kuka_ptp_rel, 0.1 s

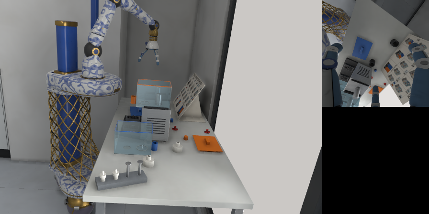R joints -60 16 -2 104 0 59 29, 286 364 1070, 0 0 -100, 88 48 0, 142, tips 0 -87 143, 76 44 143, -76 44 144. Torso joints 581. Base. Camera 1162 -1249 1349, -41 86 -32, 89 45 9

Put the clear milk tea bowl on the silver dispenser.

PTP_REL {A1 0.54, A2 -0.79, A3 -0.68, A4 1.07, A5 0.17, A6 -0.27, A7 1.30}
SET_thumb({thumb_x 0.0, thumb_y -5.6, thumb_z -4.3})
SET_index({index_x 5.2, index_y 2.6, index_z -4.1})
SET_middle({middle_x -4.8, middle_y 2.7, middle_z -4.2})
